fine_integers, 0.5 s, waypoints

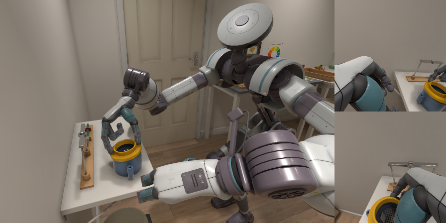R 806 219 976, -10 62 -78, 99 -1 -14, 49, tips 22 12 154, 22 106 155, 9 56 78. L 756 464 1014, 1 -70 -71, -100 -2 0, 36, tips 21 -30 154, 30 -86 155, 6 -86 155. Base. Camera 878 785 1352, -34 -84 -42, -93 38 1
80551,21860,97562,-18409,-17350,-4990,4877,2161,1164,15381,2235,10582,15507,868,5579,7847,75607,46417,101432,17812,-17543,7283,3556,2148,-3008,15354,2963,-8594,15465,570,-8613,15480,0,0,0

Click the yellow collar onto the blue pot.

79937,21891,95636,-18483,-18151,-6281,3342,2328,4638,14845,2517,7120,14979,871,5582,7839,75601,46440,101411,17812,-17542,7282,3564,2133,-3031,15289,2960,-8618,15470,562,-8589,15470,-4,-2,0
